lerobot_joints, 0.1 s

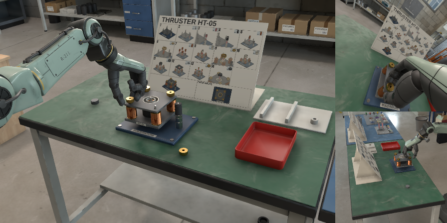R joints -24 6 95 -16 -67 26, 586 186 111, 0 0 -100, 100 -1 0, 30, tips 20 32 149, 31 81 150, 8 81 150, -14 49 79. Torso joints 824. Base. Camera 18 -589 565, 60 64 -47, 71 -71 -5
{"j1.pos": -23.6, "j2.pos": 5.5, "j3.pos": 94.7, "j4.pos": -15.5, "j5.pos": -66.7, "j6.pos": 26.0, "grip.pos": 26, "thumb_x.pos": 19.8, "thumb_y.pos": 31.5, "thumb_z.pos": 148.9, "index_x.pos": 30.7, "index_y.pos": 80.5, "index_z.pos": 150.2, "middle_x.pos": 8.1, "middle_y.pos": 80.6, "middle_z.pos": 149.8, "ring_x.pos": -13.6, "ring_y.pos": 48.5, "ring_z.pos": 78.8, "t1.pos": 824.2, "forward.pos": 0.0, "left.pos": 0.0, "turn_left.pos": 0.0}

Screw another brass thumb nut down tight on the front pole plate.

{"j1.pos": -19.5, "j2.pos": 4.8, "j3.pos": 95.4, "j4.pos": -4.2, "j5.pos": -63.3, "j6.pos": 6.9, "grip.pos": 26, "thumb_x.pos": 19.9, "thumb_y.pos": 31.6, "thumb_z.pos": 149.1, "index_x.pos": 30.7, "index_y.pos": 80.0, "index_z.pos": 149.7, "middle_x.pos": 7.8, "middle_y.pos": 80.6, "middle_z.pos": 150.0, "ring_x.pos": -13.6, "ring_y.pos": 48.5, "ring_z.pos": 79.7, "t1.pos": 824.3, "forward.pos": -0.1, "left.pos": 0.0, "turn_left.pos": 0.0}
